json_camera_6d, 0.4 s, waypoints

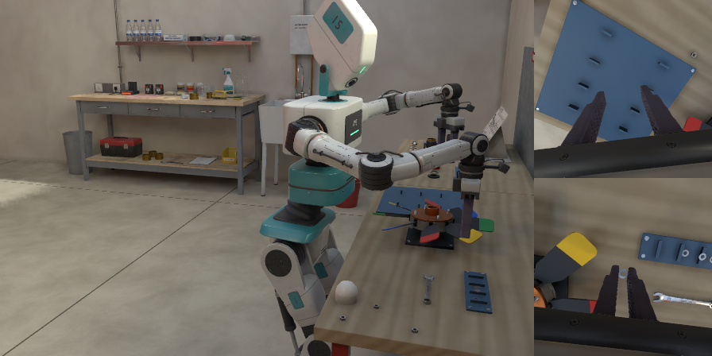R 569 156 1516, 1 97 26, -32 25 -92, 15. L 699 -77 2067, 1 97 26, 31 24 -92, 58. Base. Camera 651, -1 -97 -26
{"right": {"position": [0.569, 0.156, 1.516], "rotation": [0.949, 0.072, -0.308, -0.316, 0.248, -0.916], "gripper": 0.015}, "left": {"position": [0.699, -0.077, 2.067], "rotation": [0.952, -0.087, 0.295, 0.308, 0.245, -0.920], "gripper": 0.058}, "base": [0.000, 0.000, 0.000]}

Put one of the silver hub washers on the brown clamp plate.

{"right": {"position": [0.558, 0.098, 1.615], "rotation": [0.949, 0.080, -0.306, -0.316, 0.252, -0.915], "gripper": 0.000}, "left": {"position": [0.699, -0.078, 2.067], "rotation": [0.954, -0.084, 0.287, 0.299, 0.246, -0.922], "gripper": 0.058}, "base": [0.000, 0.000, 0.000]}
